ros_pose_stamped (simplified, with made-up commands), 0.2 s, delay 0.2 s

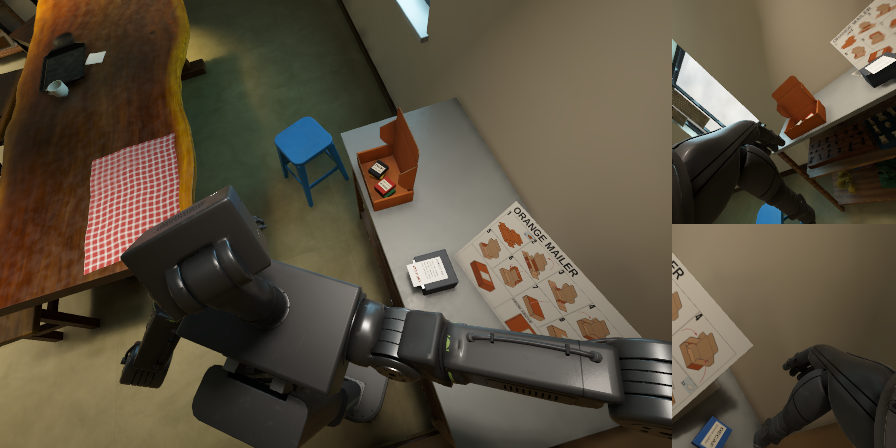R 191 -752 292, 7 -5 -100, 82 -56 9, 77, tips 12 -5 105, 18 84 106, 3 84 105, -11 84 102, -23 84 88. L 270 300 222, 33 -19 -93, -80 46 -38, 78, tips 13 6 105, 17 -84 106, 3 -85 105, -11 -85 102, -23 -84 88. Base. Camera 17 -200 1119, 36 26 -89, 33 -94 -14
right_pose: {position: {x: 0.1915, y: -0.7519, z: 0.2922}, orientation: {x: 0.882, y: 0.468, z: 0.021, w: 0.039}}
right_gripper: {position: 0.0771}
right_thumb: {thumb_x: 0.0124, thumb_y: -0.0055, thumb_z: 0.1047}
right_index: {index_x: 0.0176, index_y: 0.0842, index_z: 0.1055}
right_middle: {middle_x: 0.0029, middle_y: 0.0842, middle_z: 0.1055}
right_ring: {ring_x: -0.0108, ring_y: 0.0841, ring_z: 0.1021}
right_little: {little_x: -0.0231, little_y: 0.0836, little_z: 0.0876}
left_pose: {position: {x: 0.2704, y: 0.2995, z: 0.2224}, orientation: {x: -0.491, y: 0.850, z: -0.167, w: 0.096}}
left_gripper: {position: 0.0784}
left_thumb: {thumb_x: 0.0129, thumb_y: 0.0065, thumb_z: 0.1045}
left_index: {index_x: 0.0174, index_y: -0.0843, index_z: 0.1058}
left_middle: {middle_x: 0.0032, middle_y: -0.0848, middle_z: 0.1050}
left_ring: {ring_x: -0.0106, ring_y: -0.0854, ring_z: 0.1023}
left_little: {little_x: -0.0235, little_y: -0.0842, little_z: 0.0877}
base: {forward: 0.0000, left: 0.0000, turn_left: 0.000}

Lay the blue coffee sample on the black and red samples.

right_pose: {position: {x: 0.1875, y: -0.7568, z: 0.2580}, orientation: {x: 0.879, y: 0.475, z: 0.020, w: 0.041}}
right_gripper: {position: 0.0766}
right_thumb: {thumb_x: 0.0121, thumb_y: -0.0052, thumb_z: 0.1052}
right_index: {index_x: 0.0176, index_y: 0.0839, index_z: 0.1055}
right_middle: {middle_x: 0.0029, middle_y: 0.0840, middle_z: 0.1055}
right_ring: {ring_x: -0.0108, ring_y: 0.0838, ring_z: 0.1022}
right_little: {little_x: -0.0231, little_y: 0.0844, little_z: 0.0882}
left_pose: {position: {x: 0.2701, y: 0.2983, z: 0.2228}, orientation: {x: -0.491, y: 0.850, z: -0.167, w: 0.096}}
left_gripper: {position: 0.0789}
left_thumb: {thumb_x: 0.0131, thumb_y: 0.0068, thumb_z: 0.1046}
left_middle: {middle_x: 0.0033, middle_y: -0.0852, middle_z: 0.1058}
left_ring: {ring_x: -0.0106, ring_y: -0.0856, ring_z: 0.1022}
left_little: {little_x: -0.0235, little_y: -0.0844, little_z: 0.0876}
